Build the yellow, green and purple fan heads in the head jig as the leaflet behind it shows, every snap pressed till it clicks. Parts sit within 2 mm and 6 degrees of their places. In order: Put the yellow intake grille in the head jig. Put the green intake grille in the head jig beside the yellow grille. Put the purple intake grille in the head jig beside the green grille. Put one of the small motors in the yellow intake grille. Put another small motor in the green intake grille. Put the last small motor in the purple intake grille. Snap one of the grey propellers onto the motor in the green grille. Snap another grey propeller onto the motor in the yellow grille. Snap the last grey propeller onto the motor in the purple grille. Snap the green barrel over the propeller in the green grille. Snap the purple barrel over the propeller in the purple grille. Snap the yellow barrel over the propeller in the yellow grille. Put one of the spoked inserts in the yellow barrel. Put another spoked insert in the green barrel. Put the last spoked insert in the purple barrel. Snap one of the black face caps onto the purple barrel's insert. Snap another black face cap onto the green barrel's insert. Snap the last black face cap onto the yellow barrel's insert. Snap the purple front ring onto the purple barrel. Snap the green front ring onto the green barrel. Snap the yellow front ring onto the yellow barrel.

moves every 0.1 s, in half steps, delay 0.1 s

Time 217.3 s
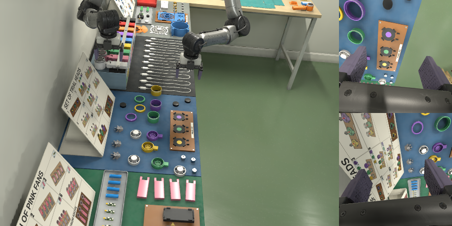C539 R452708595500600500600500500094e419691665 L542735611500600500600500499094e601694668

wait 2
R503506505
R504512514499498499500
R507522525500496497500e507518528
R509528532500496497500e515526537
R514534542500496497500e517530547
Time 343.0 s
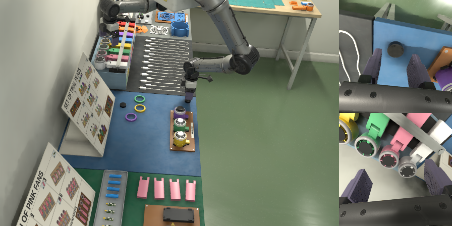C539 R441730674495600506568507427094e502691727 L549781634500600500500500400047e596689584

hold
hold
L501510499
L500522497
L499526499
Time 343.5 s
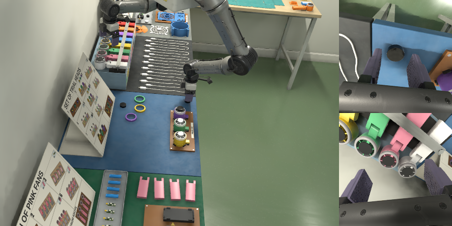C539 R441730674495600506568507427094e502691727 L550784634500600500500500400047e595690584

L499522501
L501518501
L500514500
L500506500
hold
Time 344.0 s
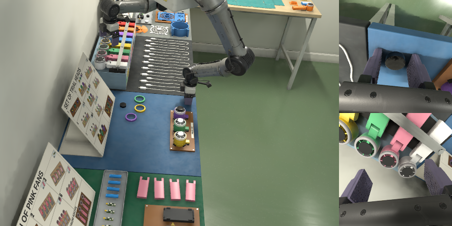C539 R441730674495600506568507427094e502691727 L549789634500600500500500400047e592692585

L501500499500500500460
L500500500500500500460
L500500500500500500460
L500500500500500500460
L500500500500500500466
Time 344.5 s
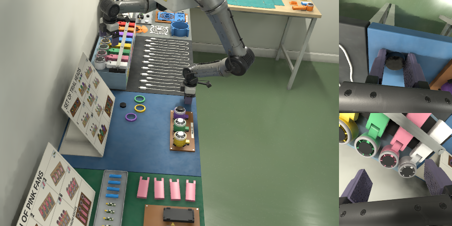C539 R441730674495600506568507427094e502691727 L549789634500600500500500400033e592692585

L500500500
L500496500
L500478500
L501456499
L499430489
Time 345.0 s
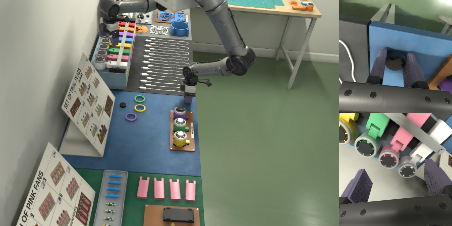C539 R440730674495600506568507427094e502691727 L549784633500600500500500400032e594690584

L493416472
L487430443e520472441
L482456415e507476426
L477480399e497478422
L476494394
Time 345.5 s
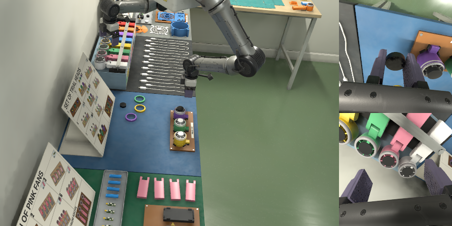C539 R441730674495600506568507427094e502691727 L547769619500600500500500400032e599684572

L478500395
L478502395
L478502395
L477500397
L479502406
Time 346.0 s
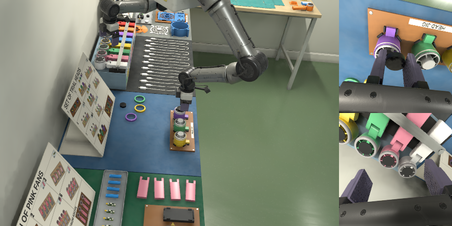C539 R441730674495600506568507427094e502691727 L541769591500600500500500400032e596678553

L484506422
L488508447
L494510468
L496508486
hold
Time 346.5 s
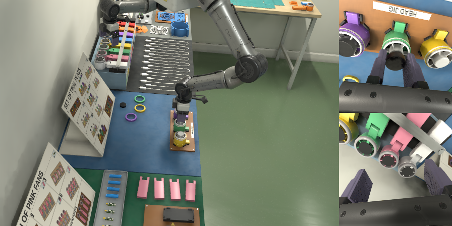C539 R441730674495600506568507427094e502691727 L537771575500600500500500400032e593674544

hold
L501506501
L501512501
L501514501
L499512501
L499510501
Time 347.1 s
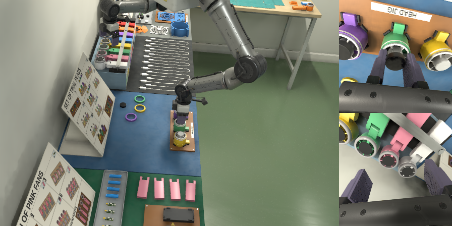C539 R441730674495600506568507427094e502691727 L537773575500600500500500400032e593675545

L500510500
L501510499
L500510500
L500512500
L500516500
